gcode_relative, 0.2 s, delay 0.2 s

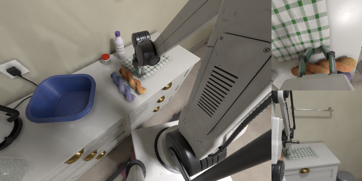R 494 64 836, 0 0 -100, -89 -45 0, 35. Camera 46 186 1386, 51 -11 -86, -21 -98 0

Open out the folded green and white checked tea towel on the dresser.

G91 G1 X9.3 Y5.2 Z11.3 A0.0 B0.0 C0.0 S35.4
